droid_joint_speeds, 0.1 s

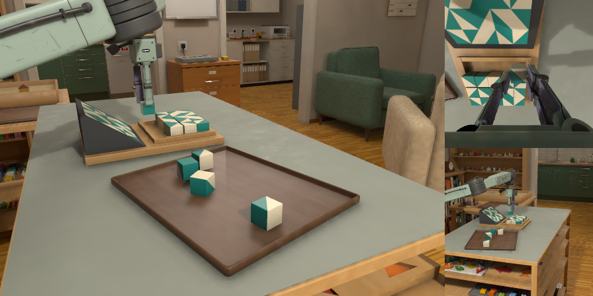R joints 1 107 -88 80 -73 95 -100, 664 377 102, 0 0 -100, 0 100 0, 31. Torso joints 578. Base. Camera 472 -538 272, 38 86 -33, 91 -41 -2

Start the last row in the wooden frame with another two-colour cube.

[-0.01, -0.07, -0.06, 0.02, -0.06, -0.07, 0.01, 0.77, 0.000, 0.000, 0.000, 0.00]
